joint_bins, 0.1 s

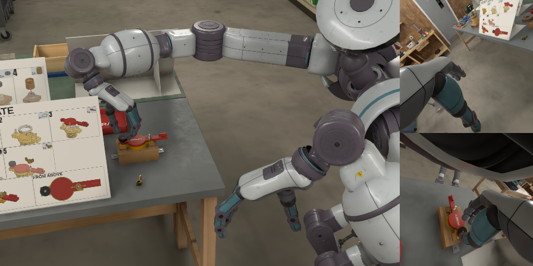R joints 127 19 -90 51 127 -110 -116, 833 -96 100, -4 4 -100, -90 44 5, 32, tips 21 32 153, 34 84 154, 9 84 155. L joints 24 72 56 131 85 -102 26, 479 496 265, 0 0 -100, -100 0 0, 119, tips 21 14 152, 30 -130 154, 6 -130 154. Torso joints 288. Base. Camera 606 1170 925, -1 -83 -55, -100 1 0

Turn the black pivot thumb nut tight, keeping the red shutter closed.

127 128 128 128 127 129 128 67 128 128 128 128 128 128 128 128 128 128 128 128 128 128 128 128 255 128 128 128 128 128 128 128 128 128 128 128 128 128
